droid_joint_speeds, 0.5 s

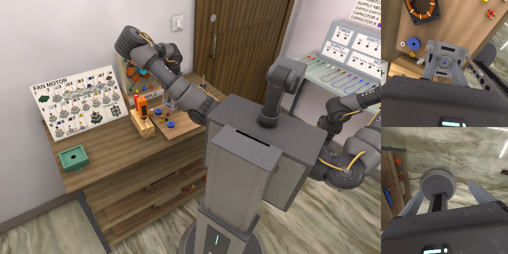R joints 128 16 -133 144 -43 0 -156, 342 -180 914, 0 0 -100, 0 -100 0, 110. L joints 21 127 -38 133 -57 17 -65, 232 553 973, 0 -1 -100, -8 -100 0, 37. Torso joints 674. Base. Camera -587 -133 1762, 61 42 -67, 58 -81 2

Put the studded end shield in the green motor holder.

[-0.01, -0.01, 0.00, 0.00, 0.00, -0.01, 0.00, 0.00, 0.26, 0.30, -0.23, -0.54, -0.25, 0.49, -0.34, 0.74, 0.002, 0.000, 0.000, 0.000]
